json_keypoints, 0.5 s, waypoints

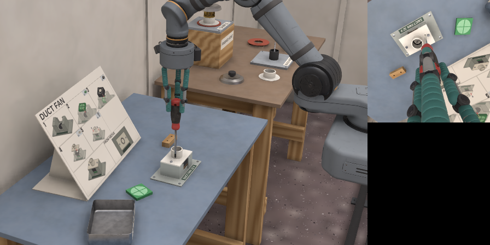R 630 -9 1072, 1 -1 -100, -26 96 -1, 31. Base. Camera 2 1384 1792, 35 -82 -45, -91 -40 2
{"arm": {"points": [628.9, -8.6, 1192.4, 636.7, -33.9, 1072.6, 623.3, 15.4, 1072.2]}, "base": [0.0, 0.0, 0.000]}

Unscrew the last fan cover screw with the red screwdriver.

{"arm": {"points": [638.8, -3.5, 1189.6, 639.8, -14.1, 1069.6, 638.0, 6.0, 1069.5]}}
